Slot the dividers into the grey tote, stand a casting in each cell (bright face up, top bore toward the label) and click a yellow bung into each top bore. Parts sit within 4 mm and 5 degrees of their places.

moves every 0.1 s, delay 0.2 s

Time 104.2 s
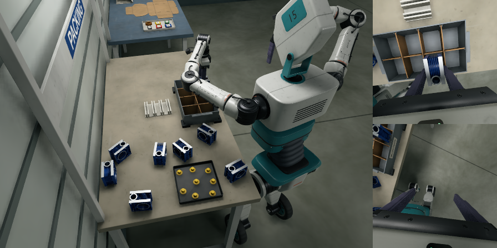C544 R630685558500600500590500544128e704631553 L527732572499600500480500598055e510680501

L500532500
L500529500
L500523500
L500514500
L500508500500500500510
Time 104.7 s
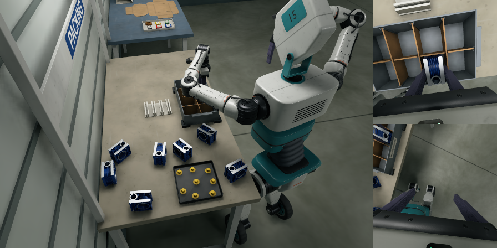C544 R630685558500600500590500544128e704631553 L527747572500600500480500598055e509687500

L500503500500500500505
hold
hold
hold
hold
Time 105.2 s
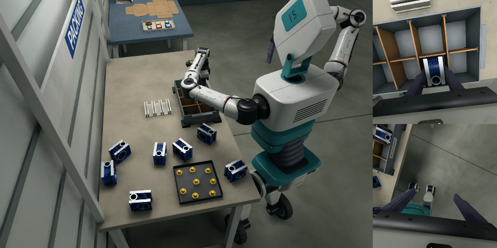C544 R630685558500600500590500544128e704631553 L527750572500600500480500598060e509689500

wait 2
L500492500
L500482499e499489500
L500472498e499484500
L498468495500500500520e497485497
L492475482500499500500e489491486
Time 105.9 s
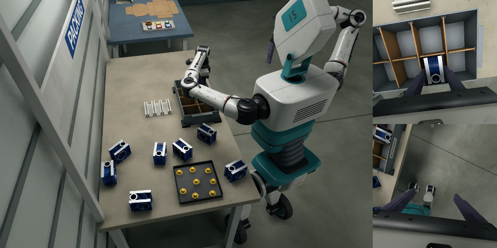C544 R630685558500600500590500544128e704631553 L527746572500600500480500598060e509687500

L485487467500496500500e480495472
L480493455500492499500
L477496448500488499500
L476498445499483500500
L475499444499479500500
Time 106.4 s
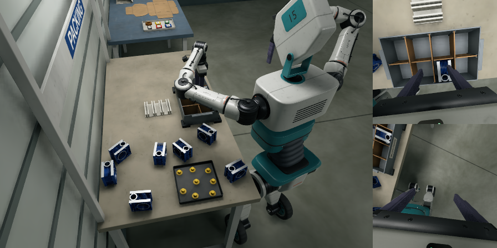C544 R630686558500600500590500544128e704631553 L521735559499600501474499597080e501683488

L475499444499478499500
L476500443499478499500
L476500443499478499500
L475500444499478499500
L475501444499478499500
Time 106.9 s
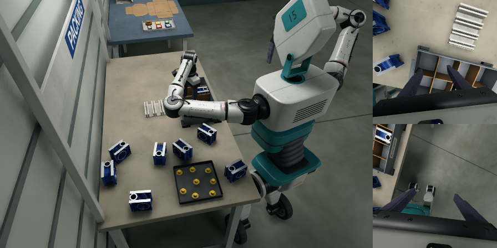C544 R630685558500600500590500544128e704631553 L507734529499600501440499580080e491684457

L475501444499478500500
L476500444499478500500
L476500444499478500500
L476500445499478500500
L476501445499479499500e523498457
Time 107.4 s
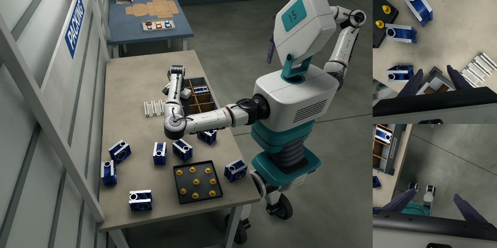C544 R630685558500600500590500544128e704631553 L493734498500600501413499549080e495683424

L475502445499480499500
L475503445499482500500
L478504448499487500500
L480506454499492500500
L485508466499496501500
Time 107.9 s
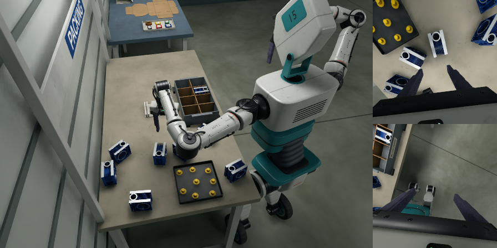C544 R630685558500600500590500544128e704631553 L477735465500600500400500509080e511681397

L490508478
L495505489
hold
hold
hold
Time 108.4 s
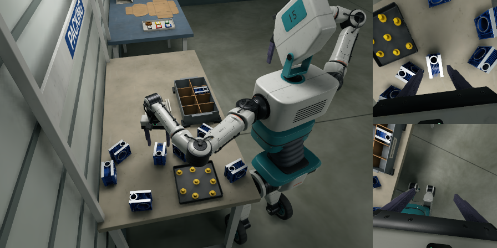C544 R630685558500600500590500544128e704631553 L471739451500600500400500504080e516680392

hold
L500510501e500505499
L499521501
L499525501
L500524500
L501517500
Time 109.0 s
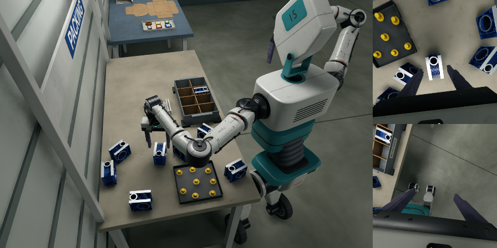C544 R630685558500600500590500544128e704631553 L471745452500600500400500504080e516681392

L500509500501499500460
L500504500501499500460
L500501500500500500460
hold
hold
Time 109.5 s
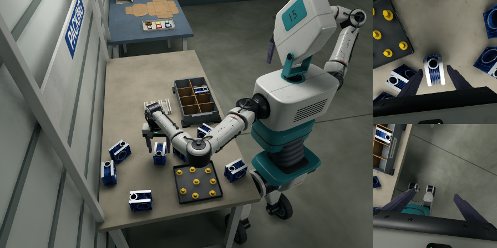C544 R630685558500600500590500544128e704631553 L471751452500600500400500503080e516681392

hold
hold
hold
L500500500500500500460
L500500500500500500460
L500499500500500500490
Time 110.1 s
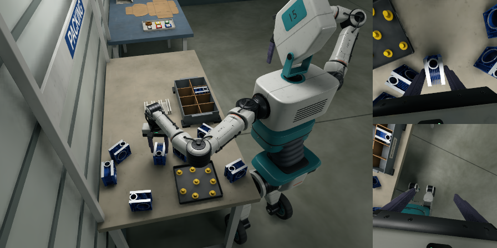C544 R630685558500600500590500544128e704631553 L471751452500600500400500503055e516681392

L500491501500500500490
L500480502500499500490
L503465506500495500500
L507453512500491500500
L514452525500484500500e485504514
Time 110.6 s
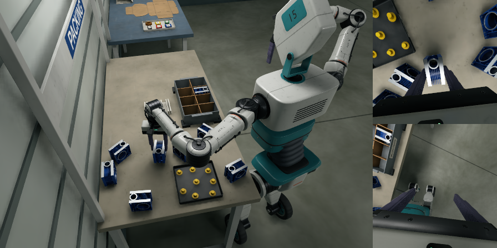C544 R630685558500600500590500544128e704631553 L471745452500600500400500501055e516680392

L522460537500476500500
L527474547500471500500
L530487553500469499500
L532495555500469499500
L533499555501469500500
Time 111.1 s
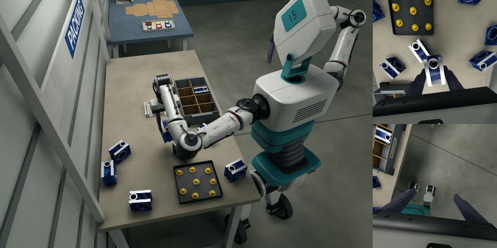C544 R630685558500600500590500544128e704631553 L482725471499600500408499461055e507681401

L533500555501468500500
L532499555501468499500
L532500556501468499500
Re500500500 L532500556501468500500e487500559
L532500555501469500500e493497560
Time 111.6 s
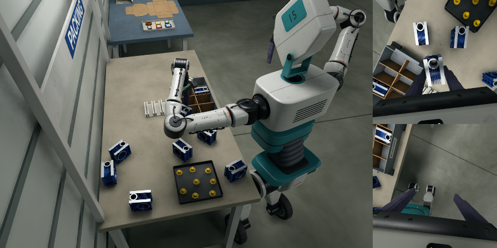C544 R630685558500600500590500544128e704631553 L501724500500600499446499416055e494682428

L532499555501469500500e498496558
L532501555501470500500e504491559
L532502555501472500500e508486554
L530502553501478500500e512485550
L527503548502486500500e515491547
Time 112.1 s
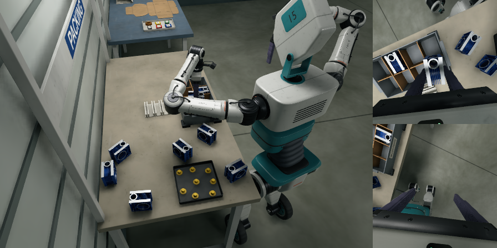C544 R630685558500600500590500544128e704631553 L521725534500600499506499400055e493679468

L520506536502493500500e512497532
L513508524501497500500
L506505512
hold
hold
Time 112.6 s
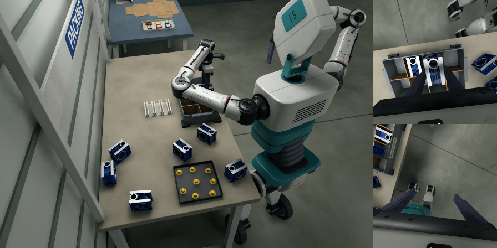C544 R630685558500600500590500544128e704631553 L531728550500600499520499402055e499676484

hold
L499504499
L498510498
L498516498
L499522500
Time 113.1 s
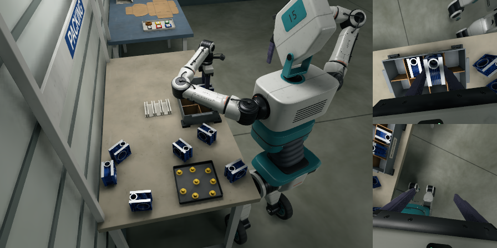C544 R630685558500600500590500544128e704631553 L531730550500600500520500402055e499677484

L500529500
L500532500
L500530499
L501524500
L501515500
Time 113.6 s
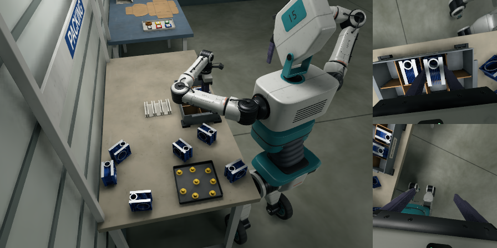C544 R630685558500600500590500544128e704631553 L531745550500600500520500402055e498683483

L500508500500500499510
L500503500500500499505
L500503500500500500500
hold
L500502499
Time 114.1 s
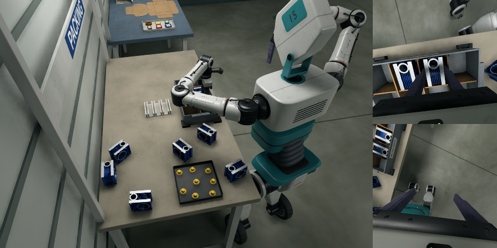C544 R630685558500600500590500544128e704631553 L531750550500600500520500402063e498687483

hold
hold
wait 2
L500491500
L500481500e500490501
L500475500e499487500
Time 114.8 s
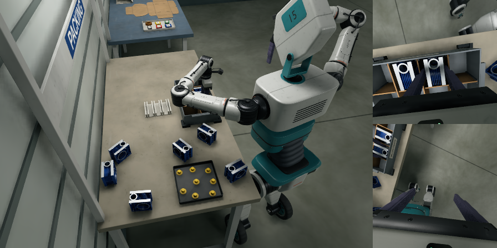C544 R630685558500600500590500544128e704631553 L531749550500600500520500402060e498687483

L500475500e501487502
L500485500
L500495500
hold
hold
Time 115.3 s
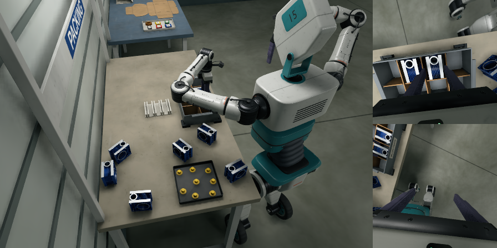C544 R630685558500600500590500544128e704631553 L531740550500600500520500402060e498682483

L498495495500500500520
L494490487500501500500
L487490472500504500500
L482493459500508500500
L478495450500514500500
L477497445500519500500
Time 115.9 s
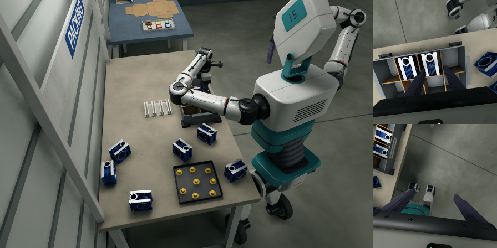C544 R630685558500600500590500544128e704631553 L528737544500600500517500401060e495681477

L477498443499521500500
L478499443499522500500
L480500442499523500500
L481500441498523500500
L482500441498522500500
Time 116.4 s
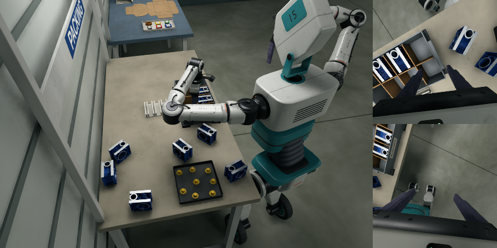C544 R630685558500600500590500544128e704631553 L515735515500600501483501401080e491682444

L484501441499522500500
L485502440499522500500e532502439
L486502441499521500500e537505444
L488503444499517500500e539505451
L490505448499511500500e541505460
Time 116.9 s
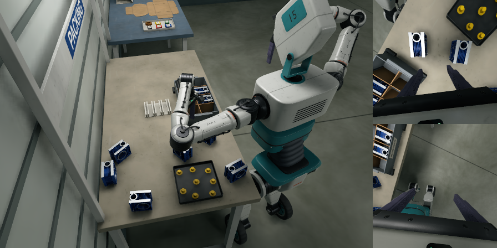C544 R630685558500600500590500544128e704631553 L505735482500600501443501418080e503682408

L492507460499506500500
L495507474
L497505487
hold
L500500500499500500500
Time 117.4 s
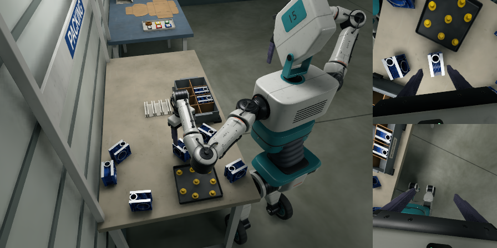C544 R630685558500600500590500544128e704632553 L499738458500600501429501430080e522685387

hold
L500502500
L499511500
L499520501
L499524501
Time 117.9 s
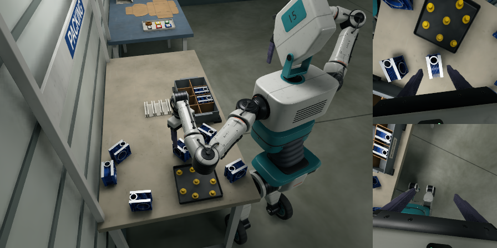C544 R630685558500600500590500544128e704631553 L499739457500600500429500430080e522684387

Re500499500 L500523500e502502498
L500517500
L500509500500500500460
L500504500500500500460
L500501500500500500460
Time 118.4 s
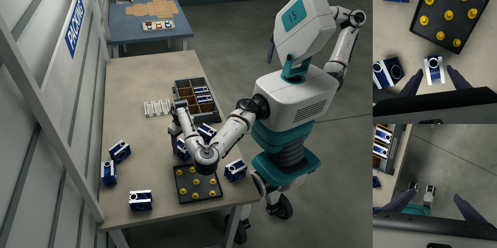C544 R630685558500600500590500544128e704631553 L499750457500600500429500430080e523684386

hold
hold
L500500500500500500460
L500500500500500500490
L500500500500500500490
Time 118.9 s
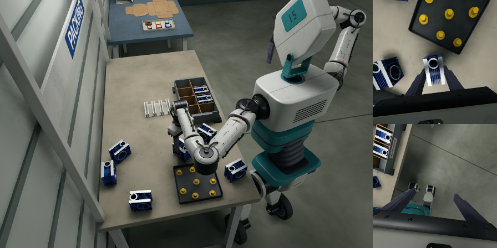C544 R630685558500600500590500544128e704631553 L499751457500600500429500430055e523684387

L500498500500500500490
L500491500
L500481502500499500500
L501468507500495501500
L502458515500489500500
L504457528500483500500
L506462540500477500500
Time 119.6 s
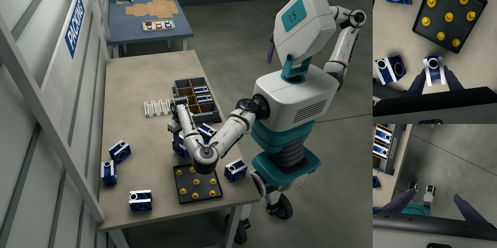C544 R630685558500600500590500544128e704631553 L499740459500600500433500426055e519684389

L508473549500475500500
L509483554501475500500
L510491557501474500500
L510496558501474500500
L509499558501474500500
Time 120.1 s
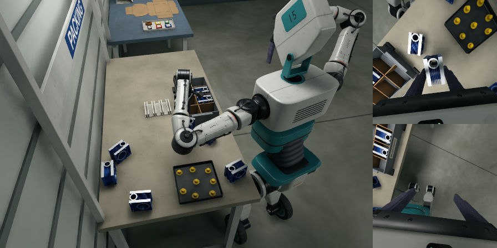C544 R630685558500600500590500544128e704631553 L503725481500600499466499406055e501682410

L509501558501475500500e485499559
L509503555501479500500e491497556
L508504550501485501500
L506507537501491501500
L503508524
